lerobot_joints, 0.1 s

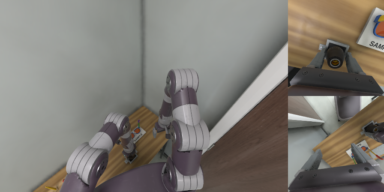R joints 15 25 19 129 0 7 -15, 323 -260 234, 0 0 -100, 0 100 0, 94. L joints -39 62 26 92 -99 0 -8, 326 -25 40, 1 0 -100, 57 -82 1, 64. Torso joints 886. Base. Camera 20 -29 945, 68 -23 -70, -33 -95 0
{"right_j1.pos": 15.0, "right_j2.pos": 25.0, "right_j3.pos": 19.4, "right_j4.pos": 128.6, "right_j5.pos": 0.2, "right_j6.pos": 7.0, "right_j7.pos": -15.3, "right_grip.pos": 100, "left_j1.pos": -38.9, "left_j2.pos": 62.3, "left_j3.pos": 25.6, "left_j4.pos": 91.6, "left_j5.pos": -98.5, "left_j6.pos": 0.0, "left_j7.pos": -8.1, "left_grip.pos": 69, "t1.pos": 885.8, "forward.pos": 0.0, "left.pos": 0.0, "turn_left.pos": 0.0}

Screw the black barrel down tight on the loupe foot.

{"right_j1.pos": 15.0, "right_j2.pos": 25.0, "right_j3.pos": 19.4, "right_j4.pos": 128.7, "right_j5.pos": 0.2, "right_j6.pos": 7.0, "right_j7.pos": -15.3, "right_grip.pos": 100, "left_j1.pos": -39.1, "left_j2.pos": 60.3, "left_j3.pos": 29.4, "left_j4.pos": 89.5, "left_j5.pos": -87.8, "left_j6.pos": 0.4, "left_j7.pos": 1.4, "left_grip.pos": 69, "t1.pos": 885.8, "forward.pos": 0.0, "left.pos": 0.0, "turn_left.pos": 0.0}
